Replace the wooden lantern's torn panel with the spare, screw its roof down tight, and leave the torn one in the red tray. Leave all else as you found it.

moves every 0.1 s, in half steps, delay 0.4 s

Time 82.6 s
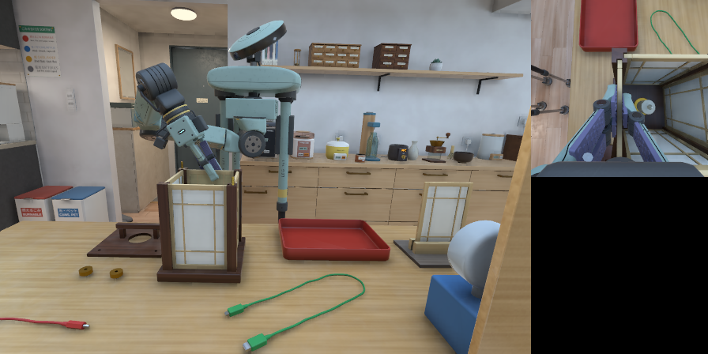C513 R470537413550586500500500400005e406514492

R500440500e511466491
R499418498e516454491
R500406500e521448488
R500402500e524448486
R500402500e526448485
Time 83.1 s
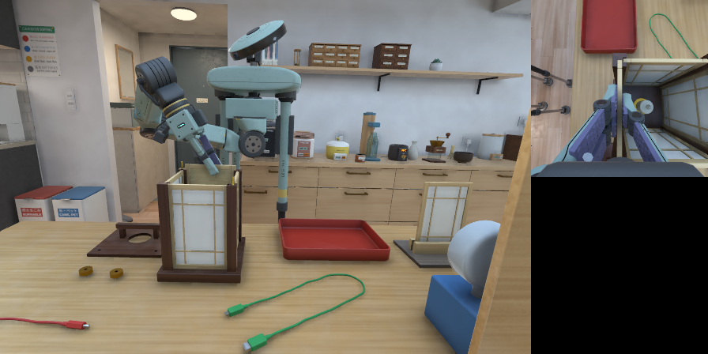C513 R470530413550586500500500400005e407511491

R500400500e529446483
R500400500e536444482
R502404499e538446482
R507420500502504499500e536452486
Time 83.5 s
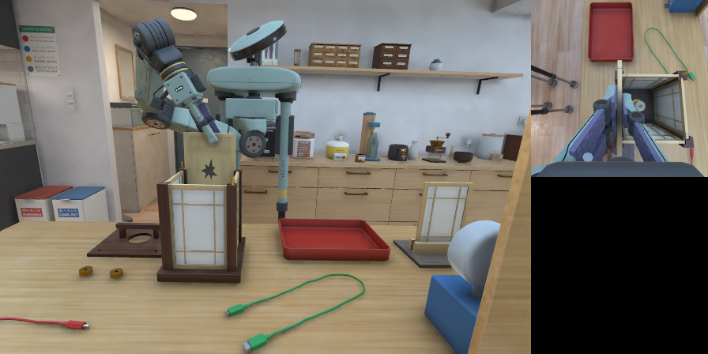C513 R470509413550586500500500400005e412499488

R520440502504510500500e528472481
R551466505511520498500e518494476
R584492505517532497500e509508476
R605526509522544494500e497522483
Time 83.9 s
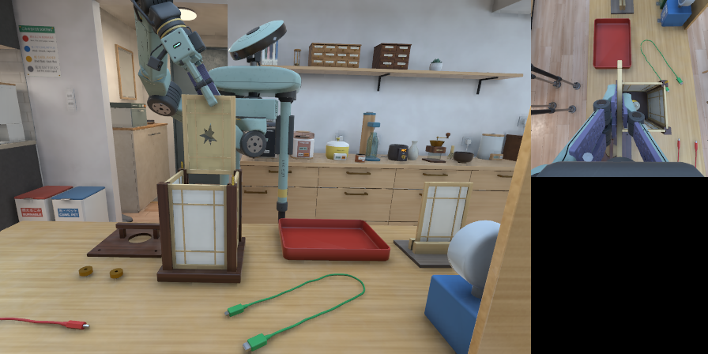C513 R470488413550586500499501400005e420488485

R610554510525554492500e486540485
R606576510529562486500e476558486
R597586508528564481500e471550503
R590594508528568477500e467536524
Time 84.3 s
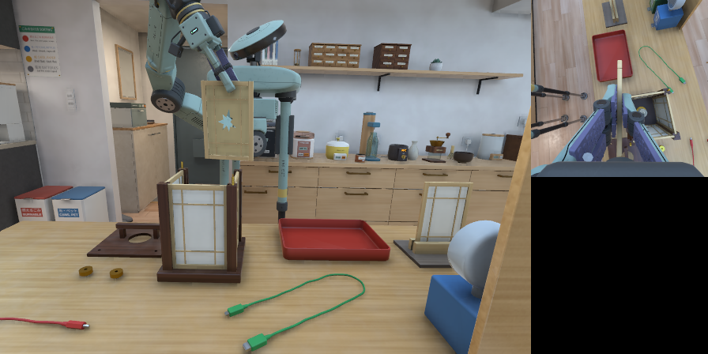C513 R486486415551586498476512404005e422489480

R587600507524570474500e467524535
R586600508521568472500e470512540
R586600505517568469500
R586596505512564470500e493492520
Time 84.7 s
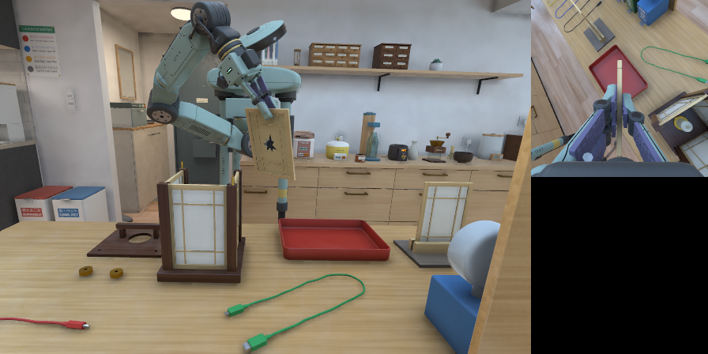C513 R508504417558581490438535430005e417498481

R587588507508558470500e512464509
R580578507506548474500e526452494
R569570511502536480500e531474470
R552554509501524486500e522512455
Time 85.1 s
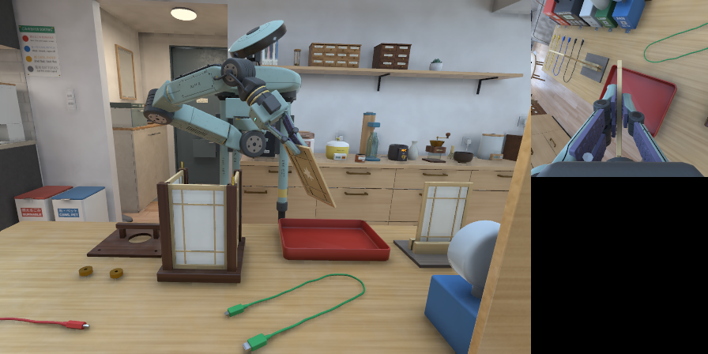C513 R527525419563571469422557472005e414497486

R535536505501516490500e510536453
R517520502500508496500e502534468
hold
R501502502
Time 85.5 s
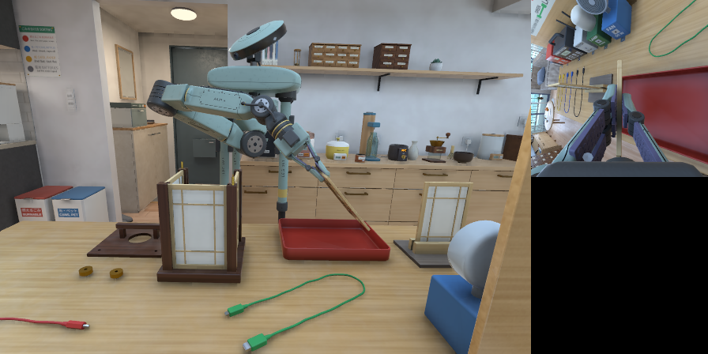C513 R542540421562563453428569496005e420492481

R500500500500500500500
R500502500
R498510501
R499520503e494528490
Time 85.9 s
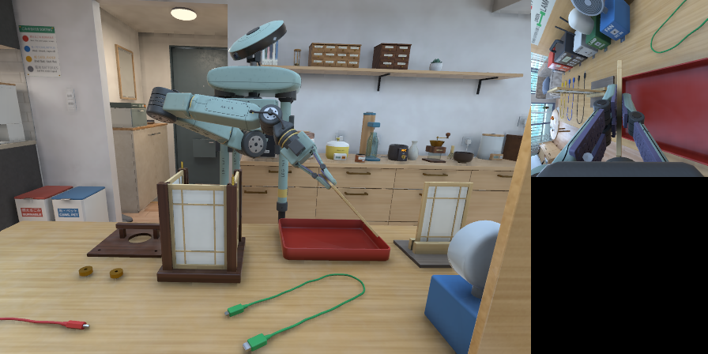C513 R544542421562561451429570498005e420497477

R499534503500502500500e492552479
R499546503e492556479
R498546501502502499500
R499534503502500499512
R499520503500500500500
